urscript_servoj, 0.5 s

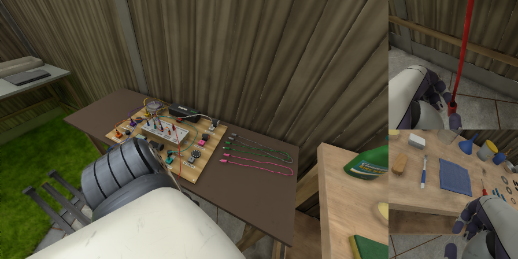R joints -46 70 68 124 79 -79 16, 392 -471 1102, 0 0 -100, 100 0 0, 6, tips 18 32 106, 18 62 108, 7 44 74, -10 40 66, -22 39 59. L joints 16 -2 146 50 45 -67 -87, 194 405 501, 63 -17 -75, -27 -96 -1, 5, tips 18 -32 106, 18 -61 108, 7 -44 74, -10 -40 66, -22 -39 60. Torso joints 741. Base. Head 58 43. Camera 93 70 1457, 38 62 -69, 85 -52 0
servoj([-0.7946, 1.2150, 1.1781, 2.1698, 1.3764, -1.3799, 0.2708]) # right
rq_move(238) # right
set_thumb([0.018, 0.032, 0.106]) # right
set_index([0.018, 0.062, 0.108]) # right
set_middle([0.007, 0.044, 0.074]) # right
set_ring([-0.010, 0.040, 0.066]) # right
set_little([-0.022, 0.039, 0.059]) # right
servoj([0.2864, -0.0424, 2.5446, 0.8653, 0.7918, -1.1734, -1.5245]) # left
rq_move(242) # left
set_thumb([0.018, -0.032, 0.106]) # left
set_index([0.018, -0.061, 0.108]) # left
set_middle([0.007, -0.044, 0.074]) # left
set_ring([-0.010, -0.040, 0.066]) # left
set_little([-0.022, -0.039, 0.060]) # left
set_torso([0.741])
set_base([0.000, 0.000, 0.0000])
set_head([1.0195, 0.7592])

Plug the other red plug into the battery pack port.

rq_move(237) # right
set_thumb([0.018, 0.031, 0.106]) # right
set_index([0.018, 0.062, 0.107]) # right
servoj([0.3523, -0.0823, 2.5540, 1.0771, 0.7521, -1.2715, -1.4264]) # left
rq_move(255) # left
set_thumb([0.020, -0.053, 0.094]) # left
set_index([0.022, -0.040, 0.094]) # left
set_middle([0.007, -0.044, 0.071]) # left
set_ring([-0.010, -0.040, 0.063]) # left
set_little([-0.021, -0.039, 0.058]) # left
set_base([0.000, 0.000, -0.0001])
set_head([1.0177, 0.7593])
